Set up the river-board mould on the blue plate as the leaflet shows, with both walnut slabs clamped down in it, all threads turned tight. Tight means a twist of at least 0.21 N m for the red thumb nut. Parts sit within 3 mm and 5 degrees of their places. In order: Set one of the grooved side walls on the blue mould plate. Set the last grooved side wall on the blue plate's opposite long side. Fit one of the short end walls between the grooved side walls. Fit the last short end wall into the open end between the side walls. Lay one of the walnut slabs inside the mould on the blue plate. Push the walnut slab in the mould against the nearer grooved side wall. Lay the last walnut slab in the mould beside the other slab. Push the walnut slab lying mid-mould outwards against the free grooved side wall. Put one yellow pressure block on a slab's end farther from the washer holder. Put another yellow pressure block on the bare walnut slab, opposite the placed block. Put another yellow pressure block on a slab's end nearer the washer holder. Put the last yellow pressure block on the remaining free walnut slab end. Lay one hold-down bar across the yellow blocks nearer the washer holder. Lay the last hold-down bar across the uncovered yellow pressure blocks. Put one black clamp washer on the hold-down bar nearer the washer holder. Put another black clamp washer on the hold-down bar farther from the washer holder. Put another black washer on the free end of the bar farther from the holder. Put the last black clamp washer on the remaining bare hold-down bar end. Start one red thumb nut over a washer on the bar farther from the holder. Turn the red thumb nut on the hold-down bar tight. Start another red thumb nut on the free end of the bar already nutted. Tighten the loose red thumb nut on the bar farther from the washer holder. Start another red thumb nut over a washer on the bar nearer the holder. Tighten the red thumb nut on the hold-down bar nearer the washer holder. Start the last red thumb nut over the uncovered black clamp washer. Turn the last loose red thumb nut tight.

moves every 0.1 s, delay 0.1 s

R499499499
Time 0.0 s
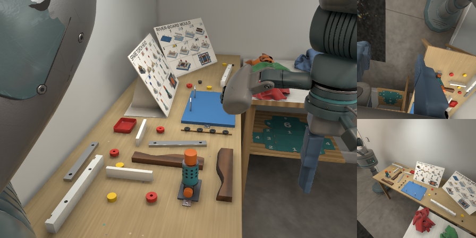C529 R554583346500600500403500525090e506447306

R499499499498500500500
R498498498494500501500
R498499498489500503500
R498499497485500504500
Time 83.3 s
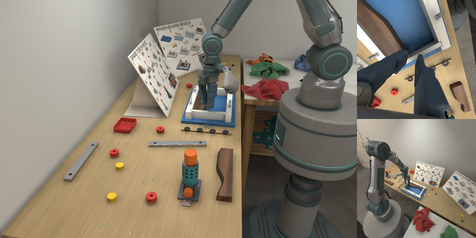C529 R531632516501600499549499413025e589493518

R500502452498540500507
R500501452498540501500
R499501452498540501506
R499501452498540501500
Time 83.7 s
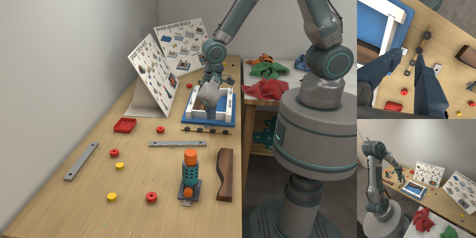C529 R531633495500600497491497400038e588494508

R499502452498539502506
R499502453498539502500
R499501453498540501507
R499501453498540501500
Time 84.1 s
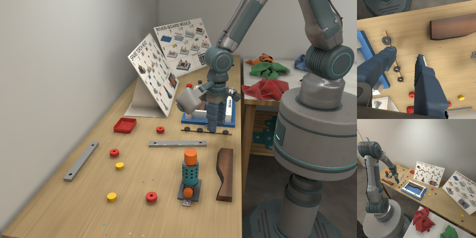C529 R530635474497600497436495423050e588496498

R499501453499539502506
R499501454499539502500
R499501455499539502505
R500501457499538501500
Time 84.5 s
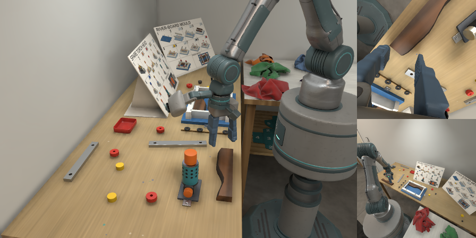C529 R529635453494600499404494473063e587499487

R500501462499533501500
R500503475500522501500
R501506487500512501500
R501504495499505501500
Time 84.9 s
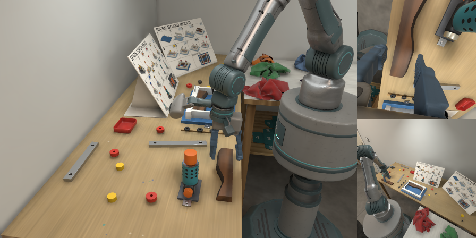C529 R529637439493600502401492514064e586504478

hold
hold
R501499501500500500500
hold
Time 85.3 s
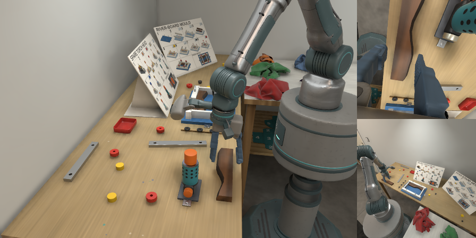C529 R529638438492600501402492517064e586504476

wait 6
R501498502
hold
hold
hold
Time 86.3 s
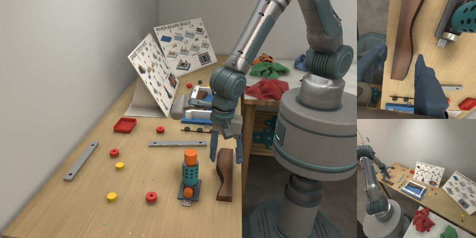C529 R529638439492600502402492517064e586504477

R501508502
R502517502
R502521502
R502519502
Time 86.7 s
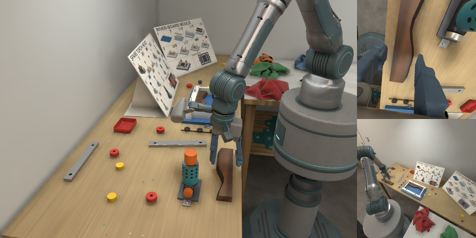C529 R529642439492600502402492517064e584506475

R503513501
R504506500
R504501500
R502499501
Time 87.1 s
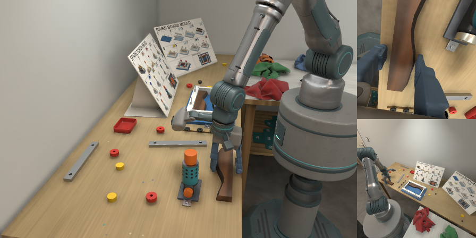C529 R530649439492600502402492517064e582509473

hold
R501499501500500500460
R501499501500500500460
R501499501500500500460
